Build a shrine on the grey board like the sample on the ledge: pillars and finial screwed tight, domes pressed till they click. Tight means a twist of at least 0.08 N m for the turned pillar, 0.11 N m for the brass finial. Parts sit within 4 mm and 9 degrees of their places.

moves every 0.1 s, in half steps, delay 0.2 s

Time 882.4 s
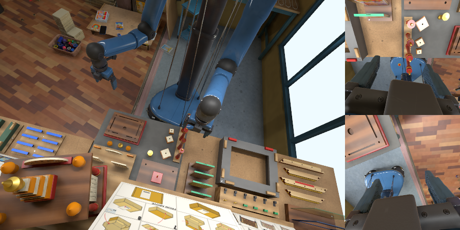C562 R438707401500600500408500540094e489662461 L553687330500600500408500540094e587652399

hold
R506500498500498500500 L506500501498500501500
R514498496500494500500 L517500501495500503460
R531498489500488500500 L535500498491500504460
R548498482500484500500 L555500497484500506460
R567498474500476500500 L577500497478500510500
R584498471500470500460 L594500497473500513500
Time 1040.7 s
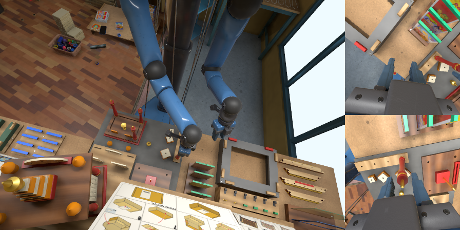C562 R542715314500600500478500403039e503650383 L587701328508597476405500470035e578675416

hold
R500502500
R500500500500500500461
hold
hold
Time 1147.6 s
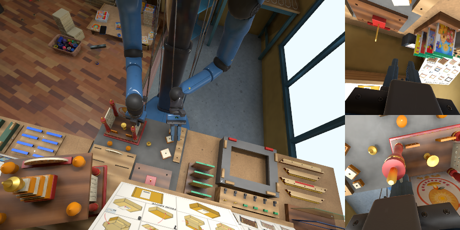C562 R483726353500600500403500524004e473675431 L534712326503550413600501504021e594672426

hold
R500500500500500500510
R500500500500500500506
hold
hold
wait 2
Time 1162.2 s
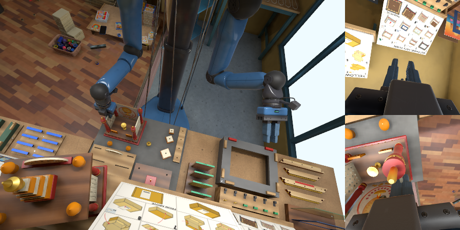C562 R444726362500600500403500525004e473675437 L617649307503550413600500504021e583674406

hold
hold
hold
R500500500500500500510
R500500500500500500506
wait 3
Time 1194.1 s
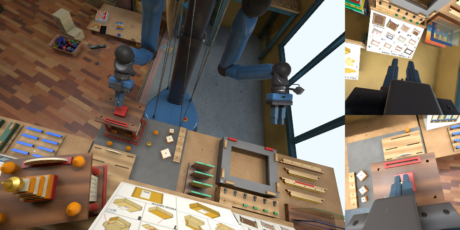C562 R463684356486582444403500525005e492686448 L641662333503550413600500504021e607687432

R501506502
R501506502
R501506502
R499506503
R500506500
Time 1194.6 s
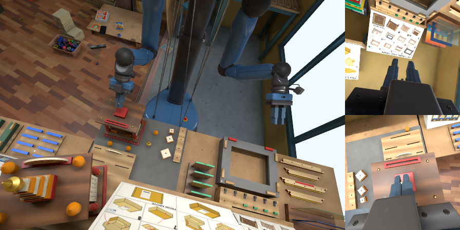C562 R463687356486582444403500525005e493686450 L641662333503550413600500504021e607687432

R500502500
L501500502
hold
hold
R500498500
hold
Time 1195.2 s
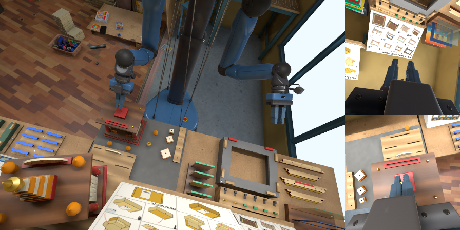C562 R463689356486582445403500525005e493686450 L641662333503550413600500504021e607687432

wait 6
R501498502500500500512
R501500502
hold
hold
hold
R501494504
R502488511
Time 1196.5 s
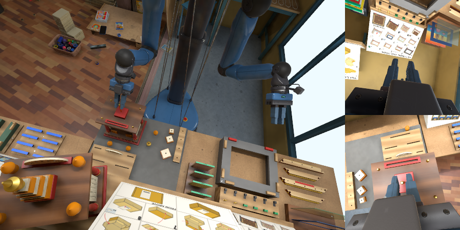C562 R463689356486582445403500525017e493686451 L641662333503550413600500504021e607687432

R503474519
R507458529
R507458529
R507468522
R518482512500496500500
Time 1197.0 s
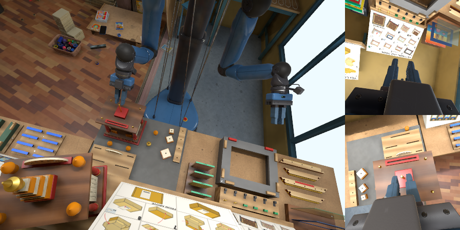C562 R464683360486582444403500525017e493686450 L641662333503550413600500504021e607687432

R536496503500492500540
R558512493500488500540
R577524485500484500540
R585536479498480501540
R587546471498478501540
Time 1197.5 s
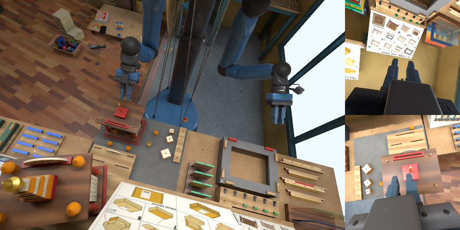C562 R472680362489582444402500519017e494687452 L641662333503550413600500504021e607687432

R582556464500478500539
R574564460499476498500
R568570457499476498500
R562574456499478498500
R557576455499480498500
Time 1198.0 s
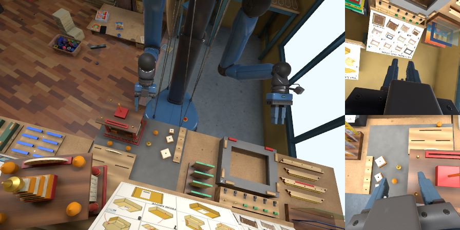C562 R495693354500582442400499499067e497687456 L641662333503550413600500504021e607687432

R552578456497480499500
R548580456497480499500
R545582456499480498500
R541584453499482498500
R539584454499484498500
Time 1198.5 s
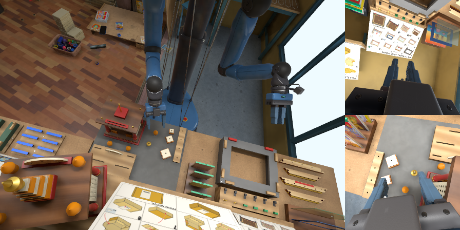C562 R510715342511581442402499480067e498687453 L641662333503550413600500504021e607687432

R538582456500486500500
R535580455500488500500
R527572458499492498500
R520560465499494498500
R514542474
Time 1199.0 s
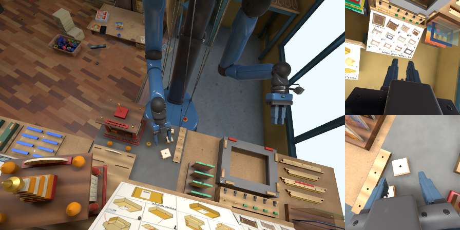C562 R521738329520581445406500466067e500685441 L641662333503550413600500504021e607687432

R507526481
R502512492
hold
R498500501
hold
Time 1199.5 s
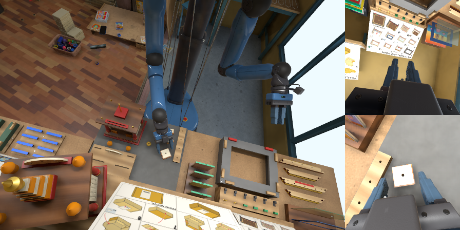C562 R525748322522581445407500463067e502682432 L641662333503550413600500504021e607687432

hold
R500500500
hold
R501502497
hold
R500500500
hold
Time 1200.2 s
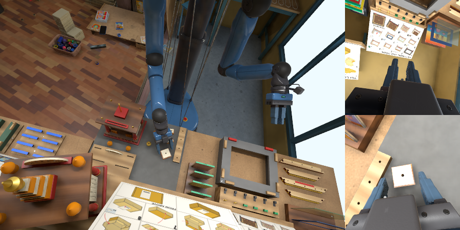C562 R525749322522581445407500463067e502682431 L641662333503550413600500504021e607687432

hold
R502506496
R503514491
R506522484
R508528480
R506524484
R503514491
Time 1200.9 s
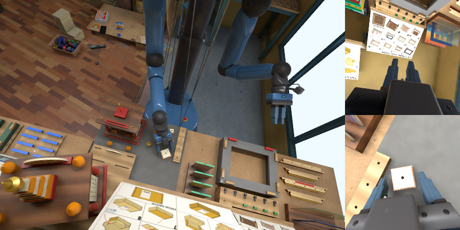C562 R525752320522581445407500463067e502680428 L641662333503550413600500504021e607687432

R502506496
hold
hold
R500498500500500500460
R500500500500500500460
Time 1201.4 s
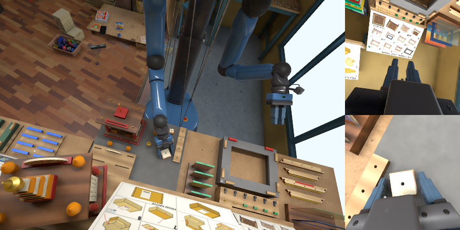C562 R527756318522581445407500463067e503678423 L641662333503550413600500504021e607687432

R500500500500500500460
hold
R500498500500500500460
R500498500500500500490
R500498500500500500490
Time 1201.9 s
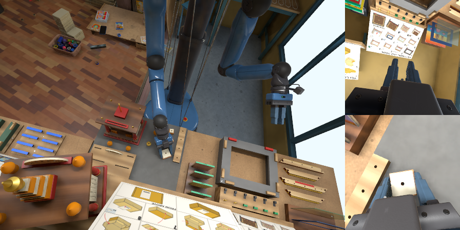C562 R527756318522581445407500463051e503678423 L641662333503550413600500504021e607687432

R500488500500500500490
R498474501
R493452504
R487432509500504500500
R476416514500508500500
R464410522500510500500
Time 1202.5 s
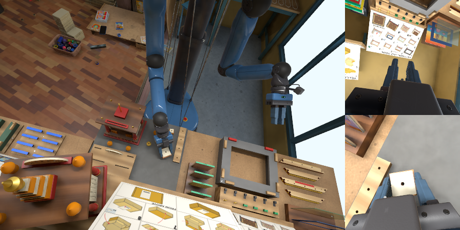C562 R526748318521581445407500464051e502680426 L641662333503550413600500504021e607687432

R457410526500512500500
R452412529500514500500
R449414532500516500500
R447416533500518500500
R445416532501518502500
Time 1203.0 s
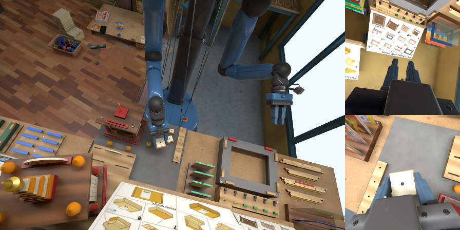C562 R515723325515581443403500474051e500684437 L641662333503550413600500504021e607687432

R444418535501518502500
R442418536500518500500
R441422537500520500500
R438424537502520499500
R433426537502520499500
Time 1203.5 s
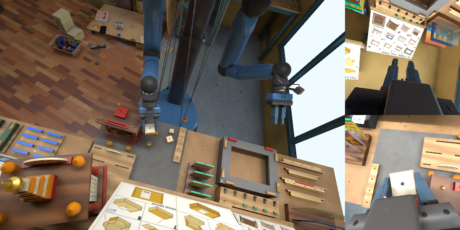C562 R500700335505580441400500491051e497685443 L641662333503550413600500504021e607687432

R430430539501520502500
R428434541501520502500
R423442544500520500500
R421454543500520500500
R427468539500518500500
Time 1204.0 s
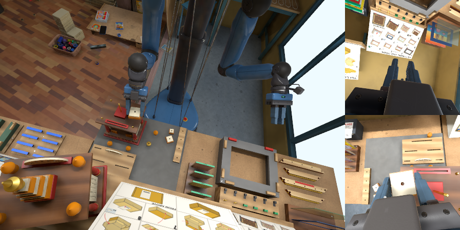C562 R481681346494581441400500510051e494685442 L641662333503550413600500504021e607687432

R437482532501516502500
R452496522501512502500
R468506514500506500500
R486512507
R497514502500502500500
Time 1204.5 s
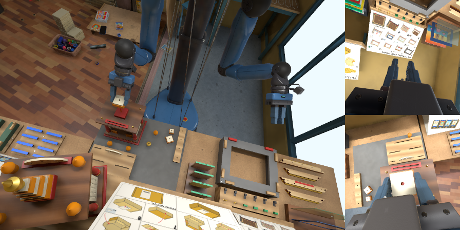C562 R465676355486581443403500524051e491685442 L641662333503550413600500504021e607687432

hold
R500502500
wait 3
R500500500
R499502498
R499506498
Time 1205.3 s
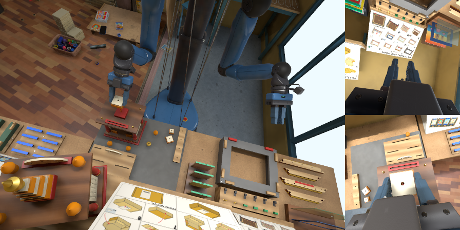C562 R463678356486581443403500525051e491685445 L641662333503550413600500504021e607687432

R500510500
R500510500
R500508500
R498508501
R498510501
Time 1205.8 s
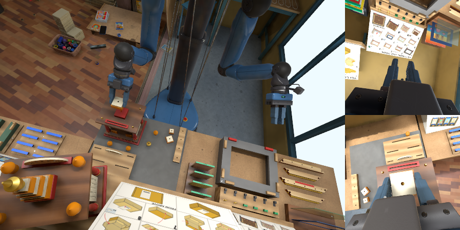C562 R463680355486581443403500525051e491686446 L641662333503550413600500504021e607687432

R500510500
R501512502
R500516500
R499512498
hold
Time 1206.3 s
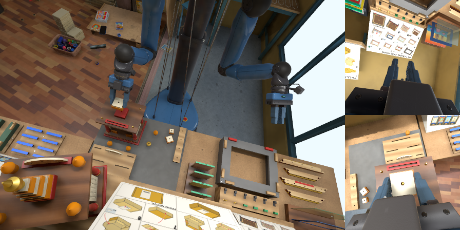C562 R463683356486581443403500525051e492686448 L642662333503550413600500504021e607687432

hold
hold
hold
R500500500
R500506500
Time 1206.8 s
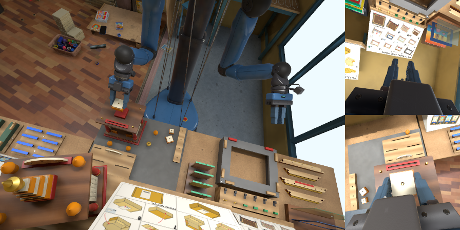C562 R463684356486581443403500525051e492686448 L641662333503550413600500504021e607687432

R500516500
R501526502
R501538502
R500544500
R500546500
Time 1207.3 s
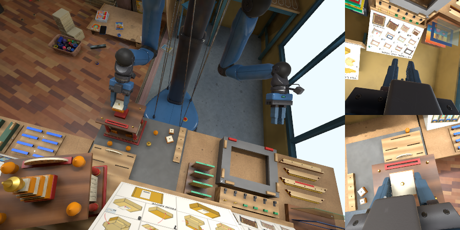C562 R463689356486581443403500525051e493686451 L641662333503550413600500504021e607687432

R500540500
R501532502
R500518500500500500513
R500508500
hold
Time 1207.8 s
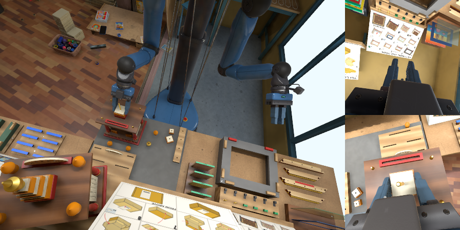C562 R463699356486581443403500525051e495687457 L641662333503550413600500504021e607687432

hold
hold
hold
hold
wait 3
R501494504 L497500499500502500500
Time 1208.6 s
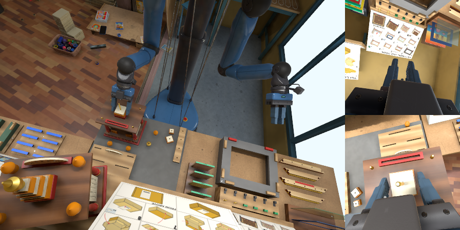C562 R463700356486581443403500525064e495687457 L641662333503550413600500504021e607687432

R502486511 L489506502503506501500
R504478517 L478512503506512498500
R506470523 L461522502509520499500
R503470522500498500500 L449528503511528498500
R499480520500496500500 L442532503514532496500
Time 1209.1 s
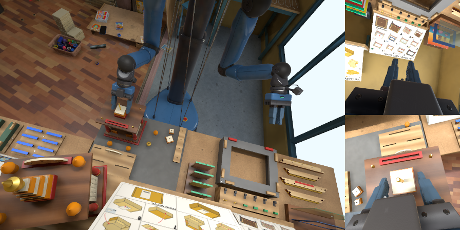C562 R464697358486581443403500525064e495687458 L639663333499552415600500499021e607687432

R492492520500492500500 L438534505514534496500
R481502529500486500500 L438536505514534496500
R468508543500478500480 L438536505514534496535
R459514554500470500500 L440532507513534494500
R451518559502466499500 L441534508512534492500
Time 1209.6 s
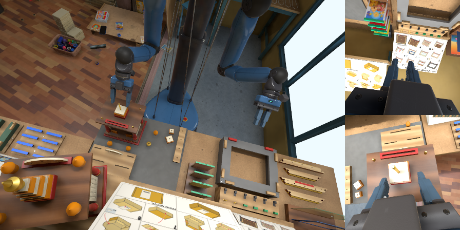C562 R462693364489581442402500518064e496687461 L623673334478562425595498470021e606687432

R447522562503466501500 L441534506512534492500
R447526557501466502500 L441534506513534491500
R448534552501466502500 L442534507512534489500
R449540546503466501500 L444536506509534489500
R450544541503468501500 L445534508509534489500
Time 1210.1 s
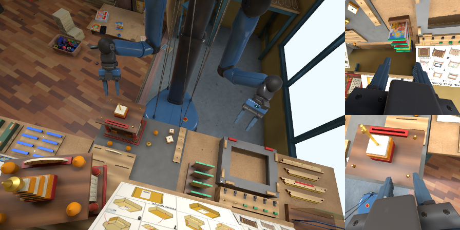C562 R449698380508581442401500487044e497687463 L607682336461572443580497441056e606687429

R456544532501470502500 L445532508509534489500
R465538523501476502500 L447534507509534489500
R473528518501484502500 L450534507507532488500
R483518511503490501500 L450534507506532487500
R492510506503494501500 L450534507506534487500
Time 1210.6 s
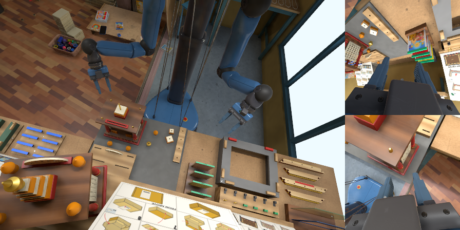C562 R437710390524581447409500459044e489687458 L591692338454582464556495418056e605686425

L451534509506534487500
R498500501500500500500 L452532508506534487500
R500500500 L452532508503534486500
L455532508503534486500
L457532507503532486500
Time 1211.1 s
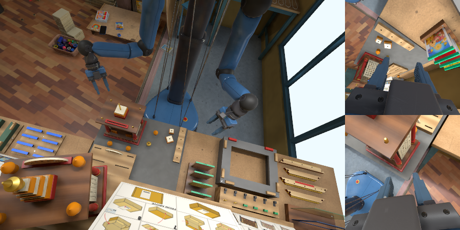C562 R434712392526582449411500454044e487687457 L577701340457589483527494404056e602686421

L456532506500532486500
L457532507500534486500
L458530506500534486500
L460530505497532485500
L463532506497532485500
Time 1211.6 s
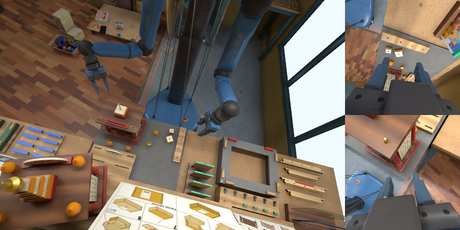C562 R434713392526582449411500454044e487687457 L566710342466594495497494400056e598685417

L463532506497534485500
L463530506496534486500
L465530504494532487500
L466530503494532487500
L466532503494532487500
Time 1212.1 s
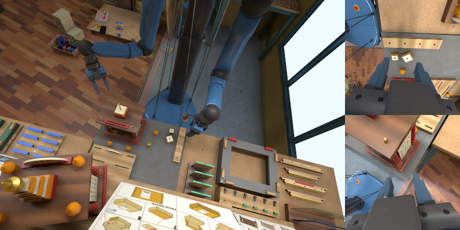C562 R434713392526582449411500454044e487687457 L554720343481598503462495408056e593683414

L467532505493532486500
L469532504491534487500
L468530502492534488500
L469532501491532489500
L469534501488532489500
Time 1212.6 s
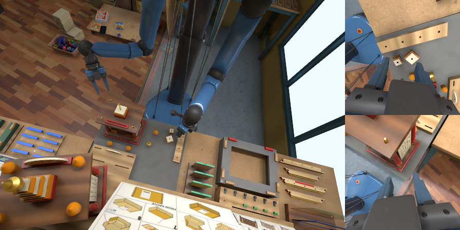C562 R434713392526582449411500454044e487687457 L545729345495600500434497425056e587682413

L469534501488532489500
L471536500489532491500
L471540500487534492500
L473540499487532492500
L479540497488526493500
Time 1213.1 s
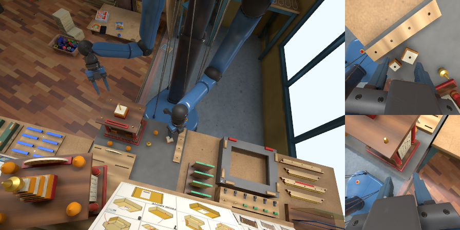C562 R434713392526582449411500454044e487687457 L536739345504599490414499449056e583681414

L485536496492518496500
L492528496496510498500
L498518497
hold
L500500500
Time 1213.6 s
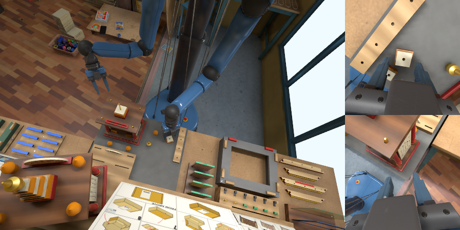C562 R434713392526582449411500454044e487687457 L531748344507598481405501468056e580681414

hold
hold
L499504496
L500510493
L502522492
L502530492
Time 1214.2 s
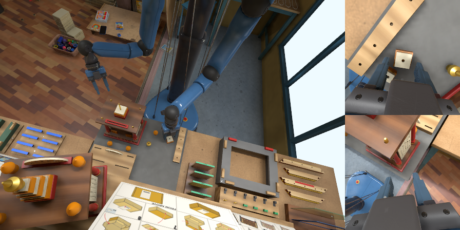C562 R434713392526582449411500454044e487687457 L531750344507598480405500469056e580681414

L503526493
L502518496498500501500
hold
L501502502
L500500500500500500460
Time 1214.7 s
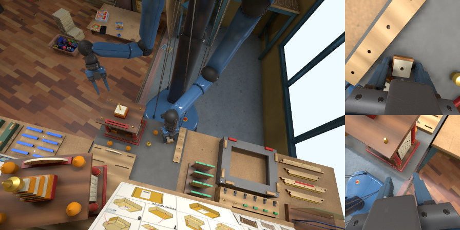C562 R434713392526582449411500454044e487687457 L531756341507598481405500469056e578680412

L500500500500500500460
L500500500500500500460
L500500500500500500460
L498500501500500500490
L500500500500500500490
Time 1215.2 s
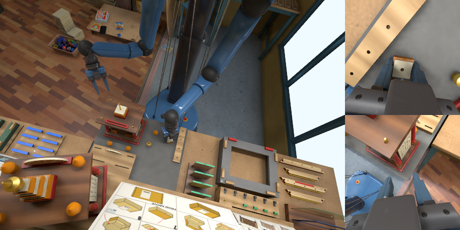C562 R434713392526582449411500454044e487687457 L531757341506598480405500469041e578680412

L500498500500500500490
L500488500
L498474501
L494454502500502500500
L486434504500504500500
L473418506500506500500
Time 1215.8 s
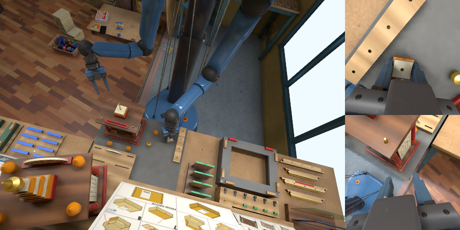C562 R434713392526582449411500454044e487687457 L531754341506598480405500469041e579680412

L461412507500510500500
L450412507500512500500
L443412509498514501500
L443414509498514501500
L443416512498516501500
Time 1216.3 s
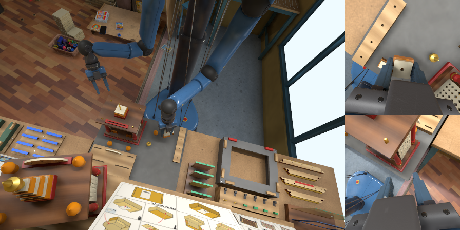C562 R434713392526582449411500454044e487687457 L524735343505598479403499475041e576679412

L441418513498516501500
L440418511498516501500
L437418511500516500500
L434420513500518500500
L433422516501518502500
